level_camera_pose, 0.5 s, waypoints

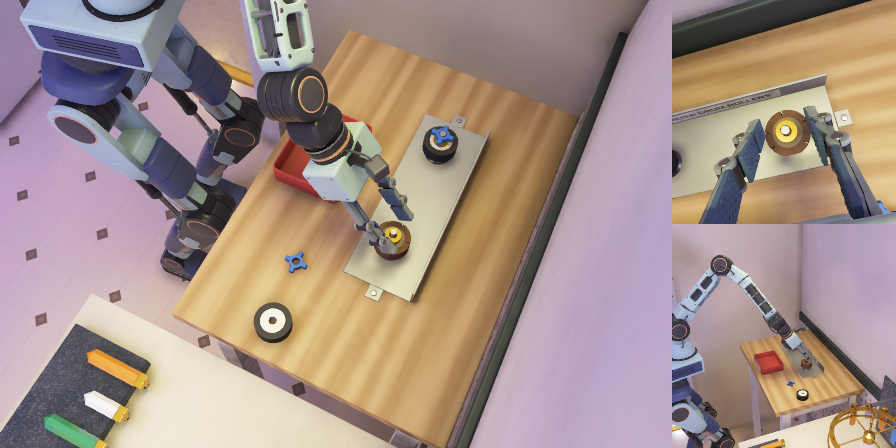R 90 902 436, 50 83 -24, -43 0 -90, 50. Camera 985, 0 90 44, 100 0 0
R522725359550583476457500410050

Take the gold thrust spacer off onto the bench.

R523728359550583475457500410050
